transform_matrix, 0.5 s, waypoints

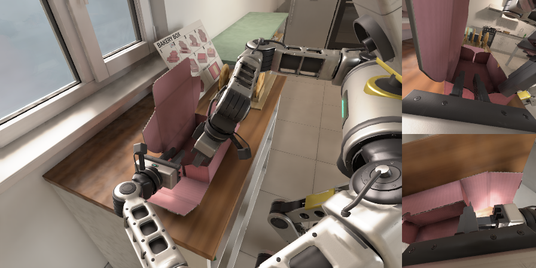R 414 117 84, 43 9 -90, -1 100 9, 0. L 488 104 77, 1 -98 -21, -100 -1 0, 20. Base. Camera 198 489 525, 37 -69 -63, -90 -43 -5
right matrix: -0.903 -0.014 0.429 0.414 0.028 0.995 0.092 0.117 -0.429 0.095 -0.898 0.084; gripper: 0.000
left matrix: 0.000 -1.000 0.014 0.488 -0.210 -0.014 -0.978 0.104 0.978 -0.003 -0.209 0.077; gripper: 0.020
base: 0.000 0.000 0.000

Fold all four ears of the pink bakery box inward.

right matrix: -0.906 -0.016 0.422 0.414 0.024 0.996 0.089 0.116 -0.422 0.091 -0.902 0.077
left matrix: -0.001 -1.000 0.013 0.458 -0.207 -0.013 -0.978 0.104 0.978 -0.004 -0.207 0.065; gripper: 0.026
base: 0.000 0.000 0.001
